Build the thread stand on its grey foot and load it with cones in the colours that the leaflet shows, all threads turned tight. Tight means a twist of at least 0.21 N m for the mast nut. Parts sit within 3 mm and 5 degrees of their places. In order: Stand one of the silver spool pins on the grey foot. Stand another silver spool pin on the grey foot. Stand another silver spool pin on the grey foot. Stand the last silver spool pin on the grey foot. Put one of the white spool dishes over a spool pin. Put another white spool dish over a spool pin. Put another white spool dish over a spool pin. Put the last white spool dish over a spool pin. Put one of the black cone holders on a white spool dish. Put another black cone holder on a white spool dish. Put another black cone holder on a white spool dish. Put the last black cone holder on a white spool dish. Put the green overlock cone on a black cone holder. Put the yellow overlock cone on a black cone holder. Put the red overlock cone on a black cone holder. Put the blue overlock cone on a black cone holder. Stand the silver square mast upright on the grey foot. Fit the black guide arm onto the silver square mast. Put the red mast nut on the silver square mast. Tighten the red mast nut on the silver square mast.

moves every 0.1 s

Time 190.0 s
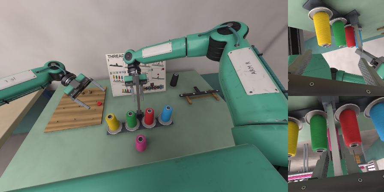C547 R492596331513568428598500518032e569529343 L441591328579551465554470578100e347556269

R500492509500499500500 L498503503501499504500
R499487517500497500500 L495507508503499508500
R501488523501491501500 L492512512505498512500
R505493526503485501500 L491517515505497515500
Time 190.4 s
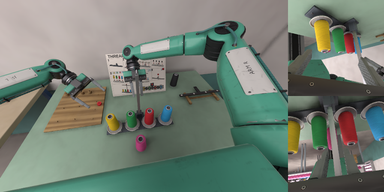C547 R491592337517568429597501524032e565529343 L439594332573560469556473578100e348554271

R510496528503482501500e480499500 L489521516506497517500
R515498527503481501500 L489521516506498517500
R521499526503480501500 L489522515506497518500
R525500524503480501500 L490521515507497518460
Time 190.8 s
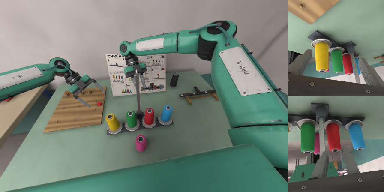C547 R497591349534572439587501549032e560529343 L433604339558578477559480579100e350551274

R526501523503481501500e498495499 L490522515507498517460e509490511
R526502521503481502500e498487496 L489521515506498517460
R527502521503481502500e502488496 L488521515506497517467
R528503520503480502500e506493498 L488521514506497517500
